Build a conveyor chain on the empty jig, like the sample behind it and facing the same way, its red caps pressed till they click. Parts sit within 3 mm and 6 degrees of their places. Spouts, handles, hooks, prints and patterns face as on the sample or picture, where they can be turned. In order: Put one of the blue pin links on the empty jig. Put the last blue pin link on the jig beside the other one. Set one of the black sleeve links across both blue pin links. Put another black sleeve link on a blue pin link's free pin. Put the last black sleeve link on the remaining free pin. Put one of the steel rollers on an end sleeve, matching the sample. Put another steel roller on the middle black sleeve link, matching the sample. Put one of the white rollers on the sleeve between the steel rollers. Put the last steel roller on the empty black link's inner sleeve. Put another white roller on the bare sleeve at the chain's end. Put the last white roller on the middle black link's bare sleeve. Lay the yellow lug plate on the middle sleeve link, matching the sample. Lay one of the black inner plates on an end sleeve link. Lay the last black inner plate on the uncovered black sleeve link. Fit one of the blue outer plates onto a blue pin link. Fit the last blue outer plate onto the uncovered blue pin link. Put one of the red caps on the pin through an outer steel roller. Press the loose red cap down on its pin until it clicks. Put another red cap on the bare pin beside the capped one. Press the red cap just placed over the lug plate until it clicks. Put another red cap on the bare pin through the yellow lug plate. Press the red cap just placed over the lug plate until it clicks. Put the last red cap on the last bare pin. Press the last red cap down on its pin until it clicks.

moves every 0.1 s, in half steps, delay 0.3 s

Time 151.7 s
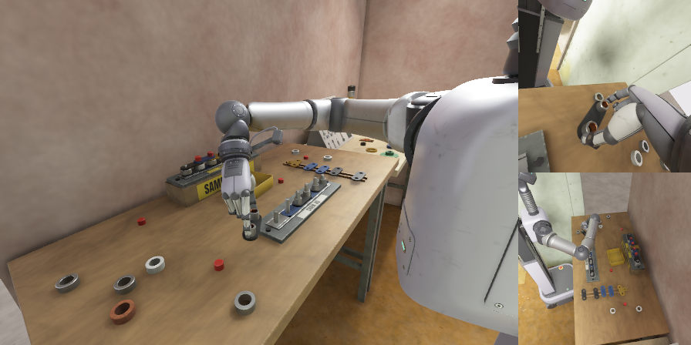C522 R494562346515599498485500401045t513500604i512578606m505538553r492535547e553526404

R554500586500548500500
R548502577500544500500
R539504564500536500500
R527508544501524499500
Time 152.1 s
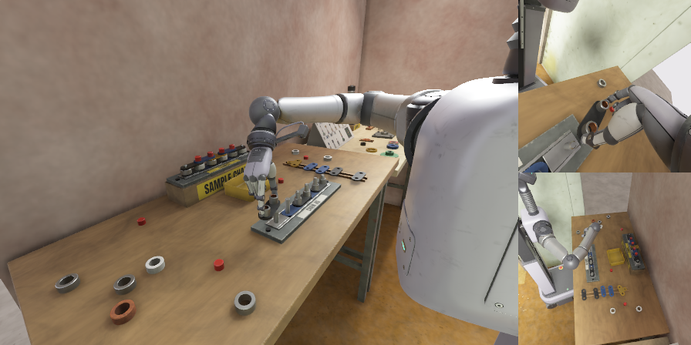C522 R503562361514599494458500409045t513500604i512578606m505538553r492535547e575523406

R514516524501514499500
R505516510
R501512501
R500506500
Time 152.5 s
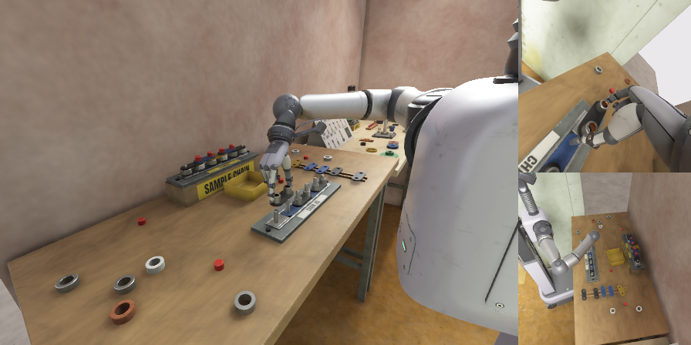C522 R510562372512599490439500421045t513500604i512578606m505538553r492535547e590522403

hold
hold
hold
hold
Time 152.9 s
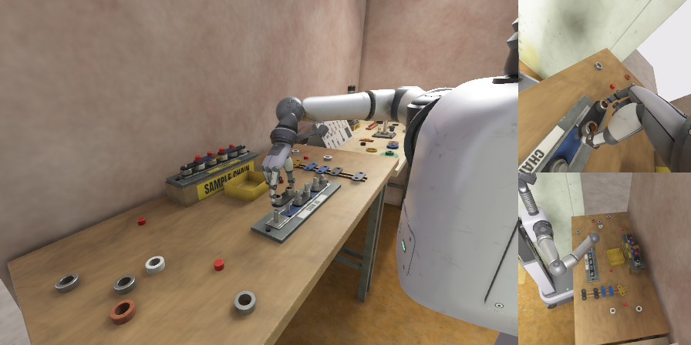C522 R511564374512599491437500422045t513500604i512578606m505538553r492535547e592522402

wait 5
R496502499499498499500t499509501r500501500
R493506499
R490508499497496497500
R493510499
R496512499
R499514499
